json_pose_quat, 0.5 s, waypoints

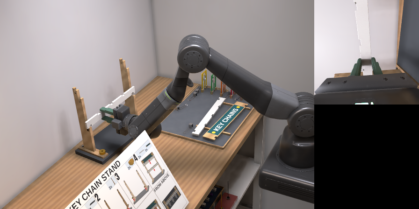R 798 161 161, 100 -9 0, 0 0 -100, 29. Base. Camera -242 1352 1107, 47 -72 -51, -86 -51 -8
{"arm": {"position": [0.798, 0.161, 0.161], "rotation": [0.476, -0.478, 0.522, -0.522], "gripper": 0.029}, "base": [0.000, 0.000, 0.000]}

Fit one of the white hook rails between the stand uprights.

{"arm": {"position": [0.803, 0.161, 0.157], "rotation": [0.470, -0.478, 0.527, -0.522], "gripper": 0.000}}
